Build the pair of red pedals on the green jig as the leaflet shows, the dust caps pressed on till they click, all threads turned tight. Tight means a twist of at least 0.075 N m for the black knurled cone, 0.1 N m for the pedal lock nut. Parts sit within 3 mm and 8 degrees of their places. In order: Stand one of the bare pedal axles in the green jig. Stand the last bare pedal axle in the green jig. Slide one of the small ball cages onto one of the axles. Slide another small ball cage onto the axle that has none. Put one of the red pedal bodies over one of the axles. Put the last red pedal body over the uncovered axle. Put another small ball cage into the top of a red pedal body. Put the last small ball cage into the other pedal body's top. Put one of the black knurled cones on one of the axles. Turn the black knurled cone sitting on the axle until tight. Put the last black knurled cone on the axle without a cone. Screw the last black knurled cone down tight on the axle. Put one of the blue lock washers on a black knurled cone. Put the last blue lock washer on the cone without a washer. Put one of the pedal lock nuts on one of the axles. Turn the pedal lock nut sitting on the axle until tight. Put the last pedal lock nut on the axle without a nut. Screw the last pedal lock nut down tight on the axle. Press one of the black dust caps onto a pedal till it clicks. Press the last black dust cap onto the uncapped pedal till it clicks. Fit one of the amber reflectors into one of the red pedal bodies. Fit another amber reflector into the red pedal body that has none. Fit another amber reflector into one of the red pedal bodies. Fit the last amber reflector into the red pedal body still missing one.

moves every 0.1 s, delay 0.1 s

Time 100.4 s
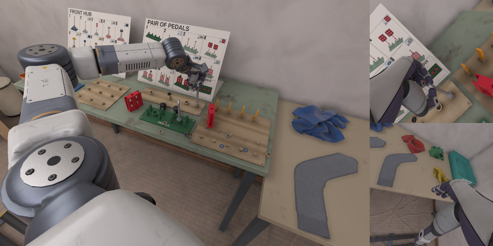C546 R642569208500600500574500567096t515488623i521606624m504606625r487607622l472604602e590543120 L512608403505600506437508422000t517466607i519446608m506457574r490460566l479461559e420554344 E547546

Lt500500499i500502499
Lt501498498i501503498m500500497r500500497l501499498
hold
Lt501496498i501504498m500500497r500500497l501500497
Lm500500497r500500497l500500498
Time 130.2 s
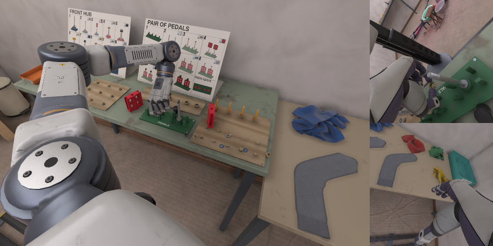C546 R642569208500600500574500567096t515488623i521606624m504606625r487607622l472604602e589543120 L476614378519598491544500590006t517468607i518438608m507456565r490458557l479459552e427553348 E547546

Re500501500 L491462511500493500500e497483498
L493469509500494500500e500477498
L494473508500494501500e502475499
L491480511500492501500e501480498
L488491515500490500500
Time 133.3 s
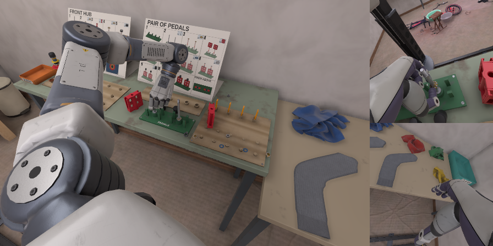C546 R642569208500600500574500567096t515488623i521606624m504606625r487607622l472604602e589543119 L468623387473596506524501597005t518467606i518438608m507456565r490458557l479459552e442547353 E547546

L500511500t500499500i500501500
Lt500501500i500499500
Lt500504500i499497500
L499500500t500506502i499494500
Lt500505501m500501504r500502502l500501502
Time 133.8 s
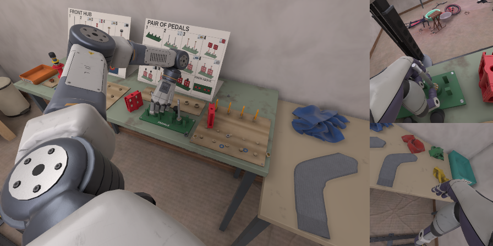C546 R642569208500600500574500567096t515488623i521606624m504606625r487607622l472604602e589543120 L468625387472596507524500597010t517470607i517435608m507456565r490458557l479459552e443548354 E547546

Lt500503500i500498500m500500506r500501504l501502503
Lm500501507l500501505
Li500500499m500500505r500500502
Lm500500503r500500502l500501503
Lm500500502r500500502l500500502
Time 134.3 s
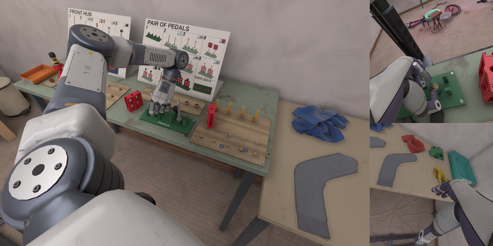C546 R642569208500600500574500567096t515488623i521606624m504606625r487607622l472604602e589543120 L468625387472596507524500597014t517473607i517433608m507456573r490459562l478461557e442548354 E547546

Lr500500502
Lr500500502l501500502
L500498500500500499500r500500502
L501487500499500497500r500500502
L502474499498500494500
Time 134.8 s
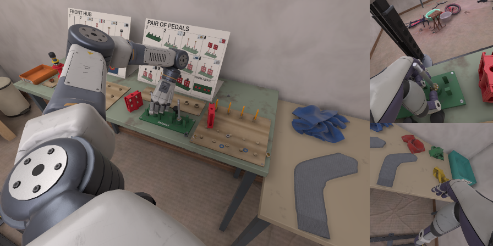C546 R642569208500600500574500567096t515488623i521606624m504606625r487607622l472604602e589543119 L469623387474596506524500597014t517473607i517432607m507457574r490459565l479461560e441547353 E547546

L501465499497500488500r500501501
L499460500496500484500
L497460501496499482500
L497464501496498484500t499505500i499495500
L493472504498492490500e487492493
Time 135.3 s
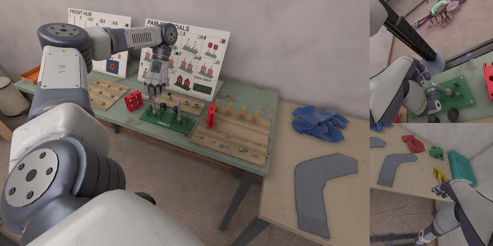C546 R642569208500600500574500567096t515488623i521606624m504606625r487607622l472604602e590543120 L469602387503600499522500598017t517476607i517430607m507457574r490460566l479461560e430545349 E547546

L488480507499485496500e491491495
L486485509500482499500t500502500i500499500e492493495
L485489509500482501500
L485493509500481501500
L484496509500481501500
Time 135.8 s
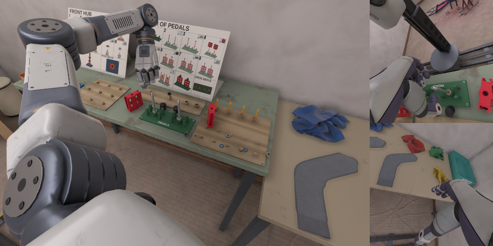C546 R642569208500600500574500567096t515488623i521606624m504606625r487607622l472604602e589543120 L461595392504600500489500599021t517478607i517428608m507457574r490460566l479461560e425543346 E547546

L485498508500482501500
L485499508500482502500
L485501509500481502500
L485504509499481501500
L485507509499482501500
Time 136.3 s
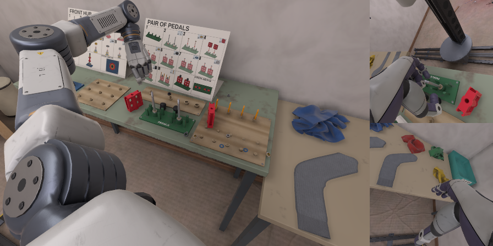C546 R642569208500600500574500567096t515488623i521606624m504606625r487607622l472604602e589543120 L454595396502600500459500591021t517479607i517428608m507457574r490460566l479461560e422545345 E547546

L485510509500482501500
L485517509500481501500
L485524508500482501500
L487526508500484501500
L488525507500486500500
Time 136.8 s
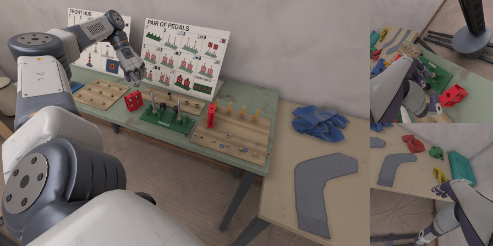C546 R642569208500600500574500567096t515488623i521606624m504606625r487607622l472604602e590543120 L446605401500600500432500573021t517479607i517428608m507457574r490460566l479461560e419548343 E547546

L493515504500491500500
hold
L501500500
hold
L500502500
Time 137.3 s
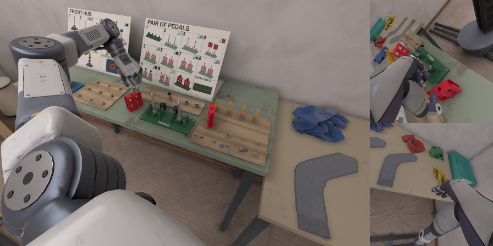C546 R642569208500600500574500567096t515488623i521606624m504606625r487607622l472604602e589543120 L444609402500600500426500567021t517479607i517428608m507457574r490460566l479461560e418550343 E547546

L500509500
L501518501
L501521501
L500519500
L500514500
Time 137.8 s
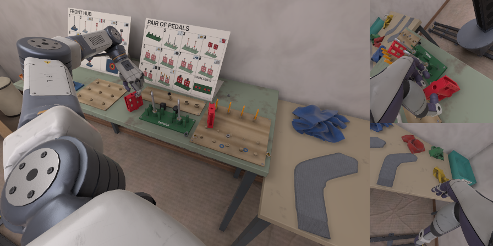C546 R642569208500600500574500567096t515488623i521606624m504606625r487607622l472604602e589543119 L445618402500600500426500567021t517479607i517428608m507457574r490460566l479461560e420551344 E547546

L500509500
L500505500
hold
hold
Lt501495500i501505500
hold
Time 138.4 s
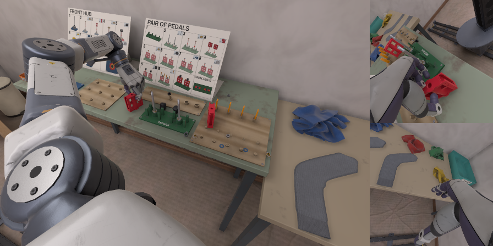C546 R642569208500600500574500567096t515488623i521606624m504606625r487607622l472604602e589543120 L445620402500600500426500567021t517478607i517428608m507457574r490460566l479461560e421551345 E547546

Li500505500
Li500505500
Li500505500
Lt500498500i501505500
Lt499501499i500501499
